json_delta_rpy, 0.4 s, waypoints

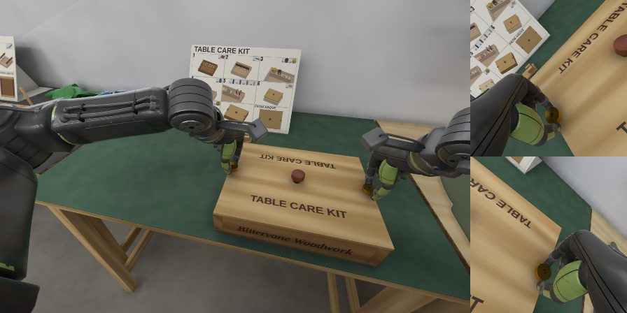R 465 -206 87, 0 0 -100, 100 0 0, 13, tips 13 26 124, 15 65 126, 6 44 70, -10 41 62, -21 41 56. L 467 110 91, 1 0 -100, -98 21 -1, 11, tips 15 -29 124, 15 -65 125, 7 -45 63, -10 -43 56, -22 -42 51. Base. Camera 105 18 416, 76 18 -63, 22 -97 0

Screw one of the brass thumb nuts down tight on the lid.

{"right": {"position": {"x": -0.1, "y": 1.0, "z": 0.4}, "rotation": {"roll": -0.2, "pitch": 0.2, "yaw": 0.1}, "grip": 0.11, "thumb": {"thumb_x": -14.4, "thumb_y": 3.3, "thumb_z": 0.0}, "index": {"index_x": 15.5, "index_y": -3.1, "index_z": -0.1}, "middle": {"middle_x": 0.0, "middle_y": -0.1, "middle_z": -0.9}, "ring": {"ring_x": -0.1, "ring_y": -0.1, "ring_z": 0.1}, "little": {"little_x": 0.4, "little_y": 0.1, "little_z": 0.0}}, "left": {"position": {"x": 0.2, "y": 0.0, "z": -1.7}, "rotation": {"roll": -0.1, "pitch": 0.4, "yaw": -0.2}, "grip": 0.00, "thumb": {"thumb_x": 0.0, "thumb_y": -10.7, "thumb_z": -3.1}, "index": {"index_x": 1.9, "index_y": 11.1, "index_z": -3.1}, "middle": {"middle_x": 0.0, "middle_y": -0.1, "middle_z": 0.0}, "ring": {"ring_x": -0.1, "ring_y": -0.2, "ring_z": -0.1}, "little": {"little_x": 0.9, "little_y": 1.3, "little_z": 1.0}}, "base": {"forward": 0.3, "left": 0.0, "turn_left": 0.0}}
